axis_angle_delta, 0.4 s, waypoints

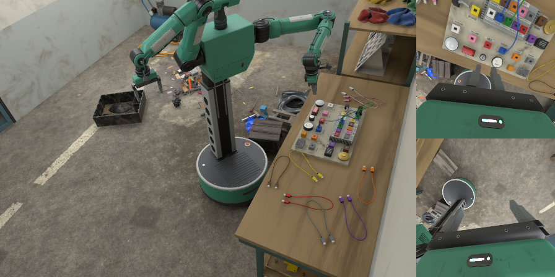R 262 -540 509, 0 0 -100, 0 -100 0, 110. L 459 360 246, 14 14 -98, 71 -71 0, 24. Base. Camera 1673 -826 1471, -68 27 -68, 47 88 -12

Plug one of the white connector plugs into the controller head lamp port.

right position: 0.0 0.2 0.1; rotation: -0.58 -0.82 -0.04 0.1
left position: 0.0 0.1 -0.1; rotation: -0.88 0.36 0.31 0.1
base: 0.2 -1.6 3.4
